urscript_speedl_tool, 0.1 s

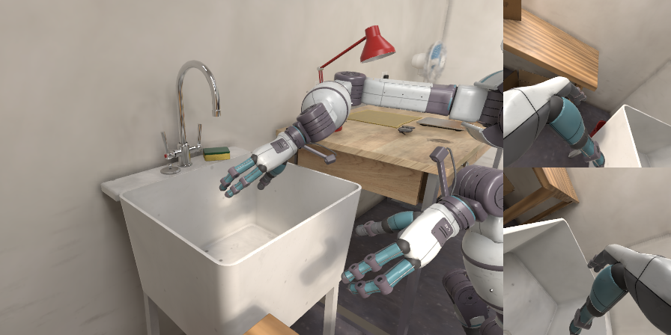R -14 358 800, -57 80 20, -60 -25 -76, 119, tips 21 -14 152, 30 130 154, 6 130 155. L 201 369 523, -72 56 40, 40 -13 91, 119, tips 21 13 152, 30 -130 154, 6 -130 154. Camera 1267, 0 35 94, 100 0 0

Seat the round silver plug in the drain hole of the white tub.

speedl(in_tool([-0.101, -0.032, 0.056, 0.09, -0.07, -0.06]), a=5) # right
rq_move(0) # right
set_thumb([0.000, 0.000, 0.000]) # right
set_index([0.000, 0.000, 0.000]) # right
set_middle([0.000, 0.000, 0.000]) # right
speedl(in_tool([0.000, 0.001, 0.001, 0.00, 0.00, 0.00]), a=5) # left
rq_move(0) # left
set_thumb([0.000, 0.000, 0.000]) # left
set_index([0.000, 0.000, 0.000]) # left
set_middle([0.000, 0.000, 0.000]) # left
